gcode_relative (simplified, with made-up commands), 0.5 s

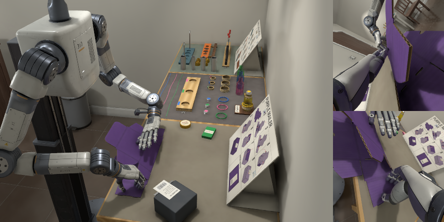R 315 -194 837, 1 0 -100, 71 70 1, 40, tips 15 19 124, 21 74 125, 4 75 125, -12 75 122, -27 77 109. L 356 49 856, 32 -40 -86, 20 92 -35, 30, tips 56 -104 74, 27 -144 97, 5 -154 102, -18 -145 98, -40 -122 85. Base. Camera 675 -1061 1765, -19 83 -53, 98 20 -3

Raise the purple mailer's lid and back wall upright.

T1 G91 G1 X0.0 Y0.0 Z0.0 A0.0 B0.0 C0.0 S25.4
T1 M100 (thumb) -1.1 0.4 0.7
T1 M100 (index) -0.8 1.0 0.9
T2 G91 G1 X0.1 Y9.4 Z0.7 A0.0 B0.0 C0.0 S32.1
T2 M100 (thumb) -1.1 -0.6 0.3
